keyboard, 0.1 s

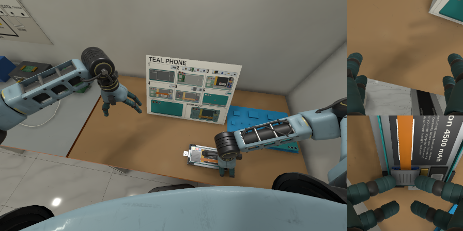R 234 642 139, 30 95 -5, 16 0 99, 20, tips 19 -18 110, 19 18 109, -19 15 108, -19 -15 108. L -206 476 319, 0 100 0, 99 0 11, 112, tips 19 66 131, 19 -66 131, -19 -66 131, -19 66 131. Base. Camera 665, 0 86 51, 100 0 0

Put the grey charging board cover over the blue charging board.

R> f1 w1 k1 x15
